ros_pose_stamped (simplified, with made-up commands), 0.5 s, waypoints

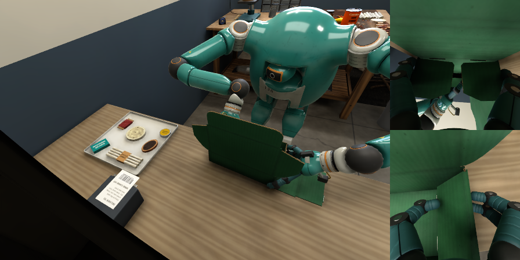R 555 -100 38, 64 -1 -77, -3 -100 -1, 50, tips 0 -35 130, 12 32 131, -12 32 131. L 514 103 22, -1 -77 -64, 100 -2 0, 126, tips 0 90 135, 12 -78 144, -12 -84 138. Base. Camera 977 113 576, -59 -44 -67, -54 84 -8
right_pose: {position: {x: 0.5551, y: -0.0999, z: 0.0384}, orientation: {x: 0.941, y: -0.013, z: 0.339, w: 0.002}}
right_gripper: {position: 0.0497}
right_thumb: {thumb_x: 0.0000, thumb_y: -0.0345, thumb_z: 0.1297}
right_index: {index_x: 0.0115, index_y: 0.0325, index_z: 0.1306}
right_middle: {middle_x: -0.0115, middle_y: 0.0321, middle_z: 0.1310}
left_pose: {position: {x: 0.5143, y: 0.1032, z: 0.0223}, orientation: {x: 0.645, y: 0.636, z: -0.303, w: 0.297}}
left_gripper: {position: 0.1261}
left_thumb: {thumb_x: 0.0000, thumb_y: 0.0902, thumb_z: 0.1346}
left_index: {index_x: 0.0115, index_y: -0.0785, index_z: 0.1443}
left_middle: {middle_x: -0.0115, middle_y: -0.0840, middle_z: 0.1385}
base: {forward: 0.0000, left: 0.0000, turn_left: 0.000}

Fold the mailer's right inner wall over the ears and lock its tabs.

right_pose: {position: {x: 0.5604, y: -0.1001, z: 0.0334}, orientation: {x: 0.932, y: -0.012, z: 0.361, w: 0.005}}
right_gripper: {position: 0.0443}
right_thumb: {thumb_x: 0.0000, thumb_y: -0.0337, thumb_z: 0.1303}
right_index: {index_x: 0.0115, index_y: 0.0275, index_z: 0.1306}
right_middle: {middle_x: -0.0115, middle_y: 0.0271, middle_z: 0.1310}
left_pose: {position: {x: 0.5145, y: 0.1034, z: 0.0221}, orientation: {x: 0.645, y: 0.636, z: -0.303, w: 0.297}}
left_thumb: {thumb_x: 0.0000, thumb_y: 0.0901, thumb_z: 0.1344}
left_index: {index_x: 0.0115, index_y: -0.0782, index_z: 0.1444}
left_middle: {middle_x: -0.0115, middle_y: -0.0833, middle_z: 0.1393}
base: {forward: -0.0001, left: 0.0000, turn_left: 0.000}
